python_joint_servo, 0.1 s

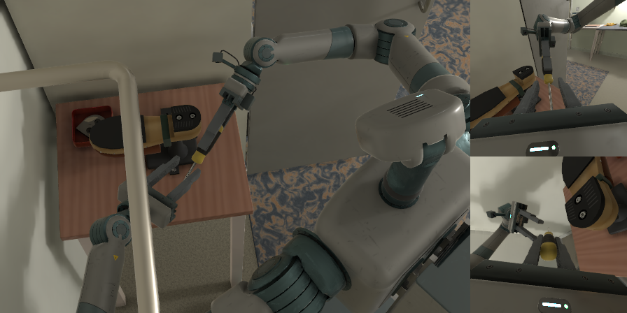R joints 53 35 -65 107 109 -52 29, 504 50 201, -20 88 -43, 21 -39 -90, 31. L joints 28 61 -44 123 -70 38 -51, 486 130 209, 18 -92 -35, -98 -21 4, 50. Torso joints 709. Base. Camera -95 530 1586, 34 -33 -88, -68 -73 1
right.servo_j([0.922, 0.614, -1.133, 1.861, 1.909, -0.910, 0.514])
right.gripper.move(0.031)
left.servo_j([0.483, 1.069, -0.764, 2.154, -1.216, 0.656, -0.885])
left.gripper.move(0.050)
torso.move(0.709)
base.move(0.000, 0.000, 0.000)

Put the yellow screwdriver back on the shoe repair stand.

right.servo_j([0.921, 0.614, -1.132, 1.861, 1.910, -0.910, 0.513])
right.gripper.move(0.000)
left.servo_j([0.488, 1.057, -0.774, 2.152, -1.234, 0.652, -0.874])
